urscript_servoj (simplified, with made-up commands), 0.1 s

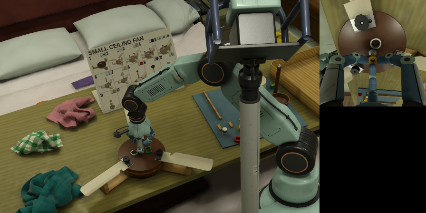R joints -43 36 88 -11 51 77, 396 371 101, 2 -4 -100, 89 -45 4, 16, tips 0 -19 132, 16 10 132, -9 5 133. Torso joints 266. Base. Camera -707 728 1290, 70 -28 -65, -42 -91 -6
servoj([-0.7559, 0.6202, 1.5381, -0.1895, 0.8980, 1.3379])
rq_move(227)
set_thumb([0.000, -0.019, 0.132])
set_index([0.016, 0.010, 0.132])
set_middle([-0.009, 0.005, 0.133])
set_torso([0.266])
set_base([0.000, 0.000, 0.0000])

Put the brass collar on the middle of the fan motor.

servoj([-0.7741, 0.6365, 1.5159, -0.2393, 0.9333, 1.3853])
rq_move(252)
set_thumb([0.000, -0.016, 0.131])
set_index([0.013, 0.008, 0.130])
set_middle([-0.007, 0.004, 0.131])
set_base([0.000, 0.000, -0.0003])
